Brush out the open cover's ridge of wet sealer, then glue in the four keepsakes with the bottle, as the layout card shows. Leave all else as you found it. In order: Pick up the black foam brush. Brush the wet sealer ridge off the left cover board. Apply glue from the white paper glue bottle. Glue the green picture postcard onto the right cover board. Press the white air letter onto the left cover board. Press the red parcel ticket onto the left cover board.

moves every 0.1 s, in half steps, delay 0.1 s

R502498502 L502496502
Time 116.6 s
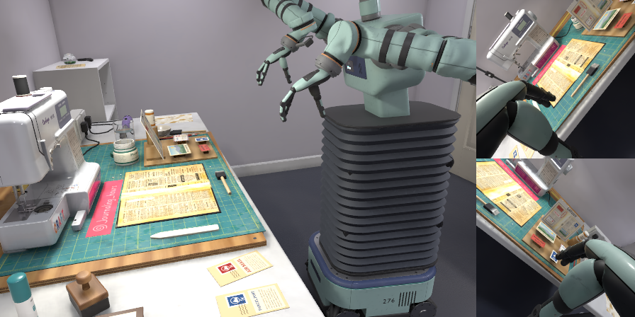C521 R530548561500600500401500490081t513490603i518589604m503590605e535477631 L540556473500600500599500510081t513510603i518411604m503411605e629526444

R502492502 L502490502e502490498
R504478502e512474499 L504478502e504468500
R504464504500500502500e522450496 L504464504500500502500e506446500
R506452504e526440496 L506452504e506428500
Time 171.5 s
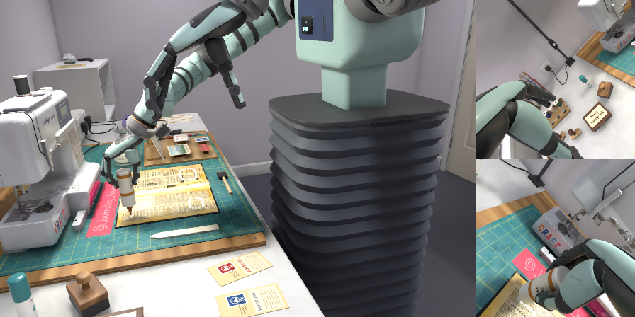C521 R434581438500600500403500476025t513518604i518555606m504556605e479524515 L490524361500600500597500523081t513510603i518411604m503411605e583472346

R486492573e483498566
R481496592e488500581
R478498600e493498589
R478498602e497494589
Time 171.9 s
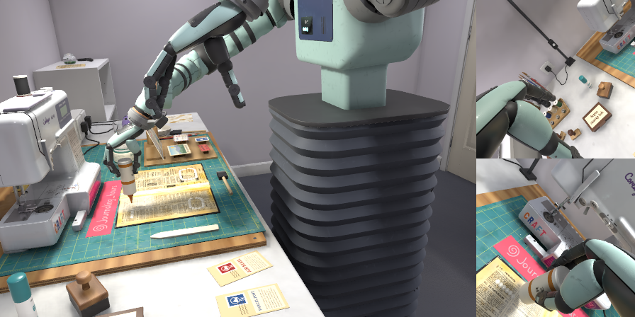C521 R431579452500600500403500476025t513518604i518555606m504556605e476524530 L489523361500600500597500523081t513510603i518411604m503411605e583472346

R480498602e503490586
R480498602e506486582
R478500604e510484579
R478500602e512482575
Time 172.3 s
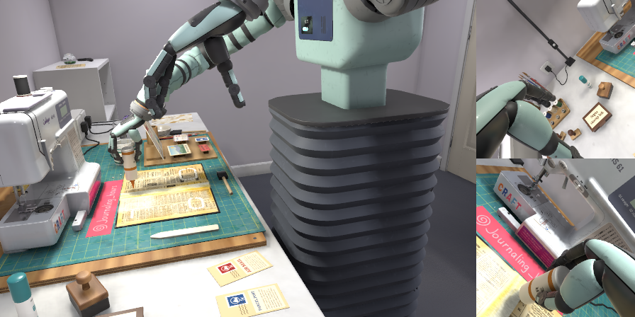C521 R426579475500600499403500476025t513518604i518555606m504556605e476522549 L489523361500600500597500523081t513510603i518411604m503411605e584472346

R478498600e514478571
R479498596e517478563
R484502579e516482547
R490506557
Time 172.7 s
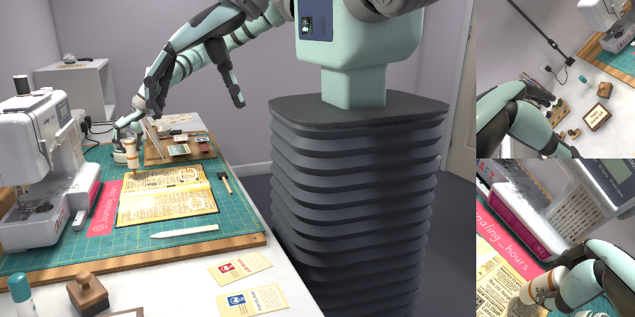C521 R421580497500600500403500476025t513518604i518555606m504556605e480517566 L489524361500600500597500523081t513510603i518411604m503411605e584472346

R498510532
R509510511
R517506493
R519500483
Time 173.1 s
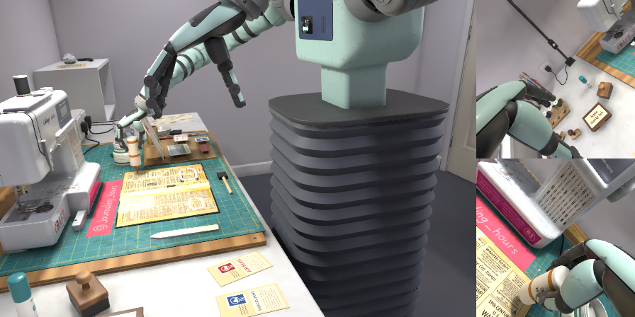C521 R420582505500600500403500476025t513518604i518555606m504556605e482516570 L490523361500600500597500523081t513510603i518411604m503411605e584472346

R500496480
R481496481
R474496496
R477496512
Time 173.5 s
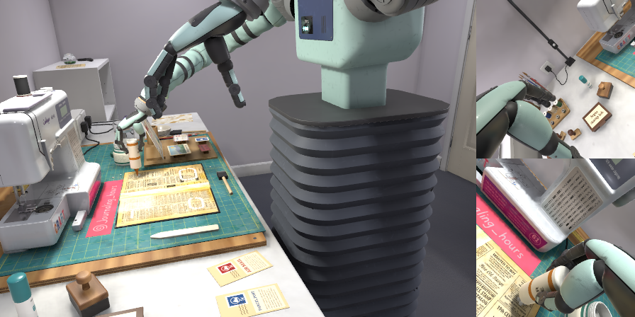C521 R420583500500600500403500476025t513518604i518555606m504556605e481518567 L490523361500600500597500523081t513510603i518411604m503411605e583472346

R492494521
R508492521
R511482513
R504474506
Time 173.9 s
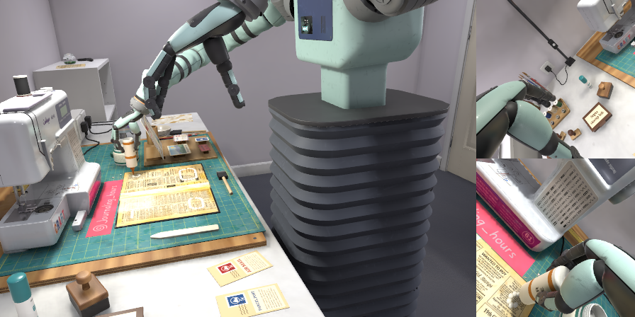C521 R418582504500600500403500476025t513518604i518555606m504556605e481517569 L489523361500600500597500523081t513510603i518411604m503411605e584472346

R500482502
hold
hold
R502496502
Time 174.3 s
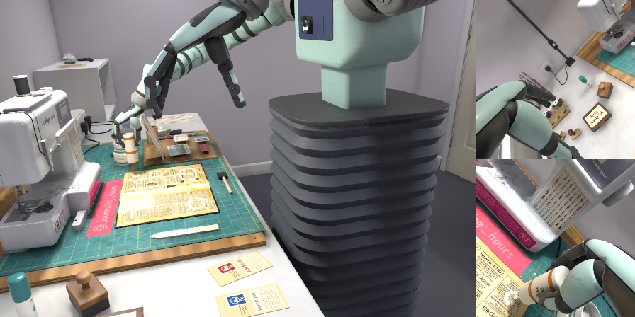C521 R418579504500600500403500476025t513518604i518555606m504556605e481515570 L490523361500600500597500523081t513510603i518411604m503411605e583472346

R506496504
R521492508
R539488515
R564484525
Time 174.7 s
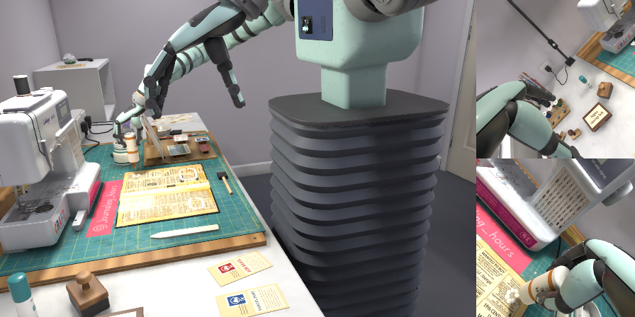C521 R420579505500600500403500476025t513518604i518555606m504556605e482515571 L489523361500600500597500523081t513510603i518411604m503411605e584472346

R585480532e532482556
R593478537e537476559
R594478545e543474561
R581476560e549462564
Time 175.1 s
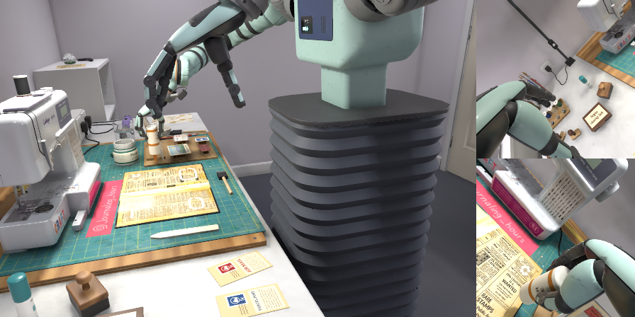C521 R436575511499600500403499476025t513518604i518555606m504556605e489511583 L490523361500600500597500523081t513510603i518411604m503411605e584472346

R564474575e553446564
R537476589e553430560
R510478600
R490480601
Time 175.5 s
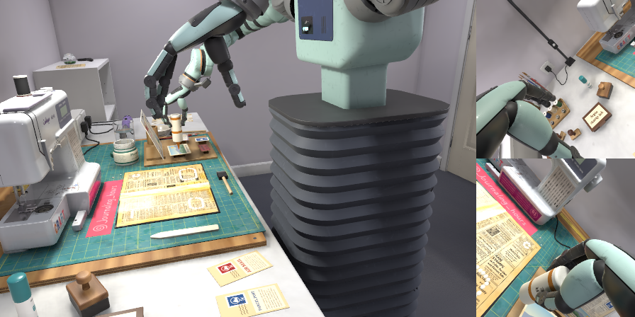C521 R450570527500600500403500476025t513518604i518555606m504556605e501500597 L490523361500600500597500523081t513510603i518411604m503411605e583472346

R480480602
R478480602
R476480602
R478482602
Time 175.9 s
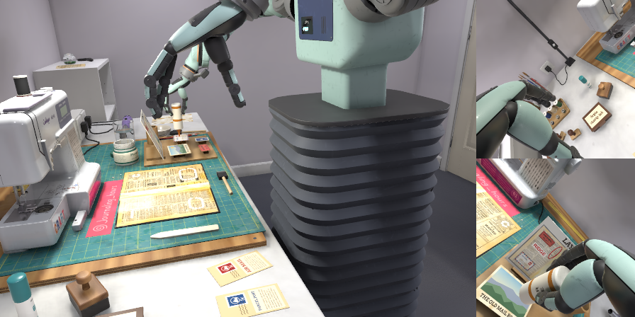C521 R446566549500600499403500476025t513518604i518555606m504556605e510484604 L490523361500600500597500523081t513510603i518411604m503411605e583472346

R478482600
R476482598
R471482593
R453484568
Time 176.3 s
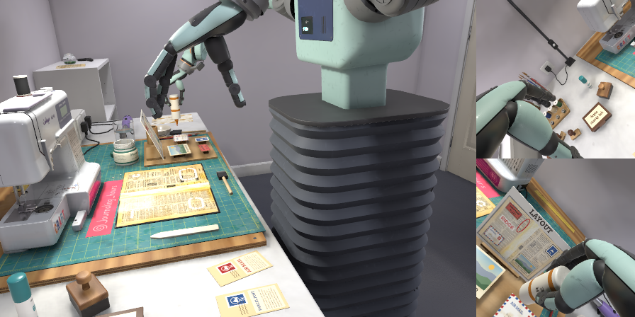C521 R441563571500600499403500476025t513518604i518555606m504556605e515475605 L490523362500600500597500523081t513510603i518411604m503411605e583472346

R435486539502500502500
R423492510
R417494488
R432496483
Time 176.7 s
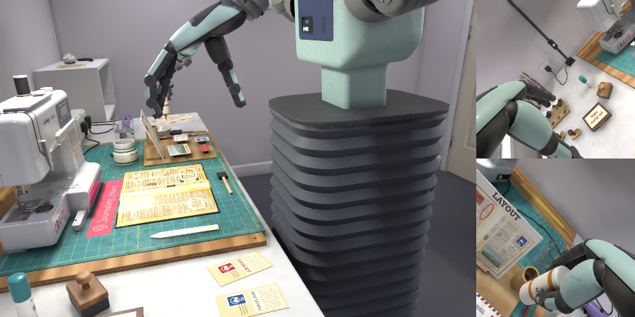C521 R427561581500600500403500476025t513518604i518555606m504556605e509478603 L490523362500600500597500523081t513510603i518411604m503411605e583472346

R457496485
R481496491
hold
R502496500
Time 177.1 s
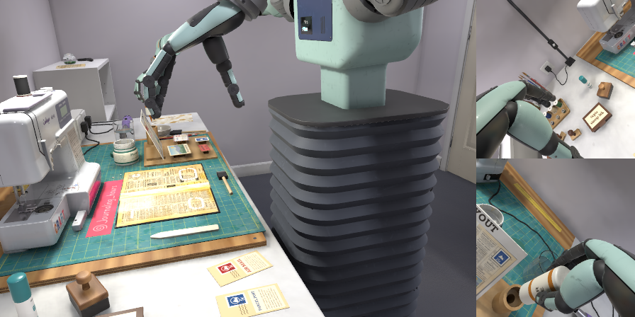C521 R416561578500600500403500476025t513518604i518555606m504556605e502485600 L489523362500600500597500523081t513510603i518411604m503411605e583472346

hold
R502498500
R500508504494500498500
R499518508488500499500e494516496
